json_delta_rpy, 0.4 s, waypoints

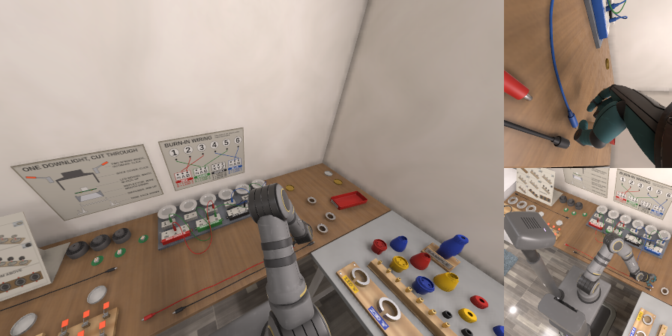R 353 -331 25, -19 -51 -84, 94 -34 0, 11, tips 14 23 90, 14 56 92, 6 37 62. Base. Camera 20 121 756, 75 -34 -57, -42 -91 0

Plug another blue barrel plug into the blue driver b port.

{"arm": {"position": {"x": -6.0, "y": 1.8, "z": -20.8}, "rotation": {"roll": -0.2, "pitch": 0.1, "yaw": -9.3}, "thumb": {"thumb_x": -0.5, "thumb_y": 0.3, "thumb_z": 0.0}, "index": {"index_x": 0.0, "index_y": -0.8, "index_z": 0.0}, "middle": {"middle_x": 0.0, "middle_y": 0.0, "middle_z": -0.7}}, "base": {"forward": 0.1, "left": -0.1, "turn_left": 0.0}}
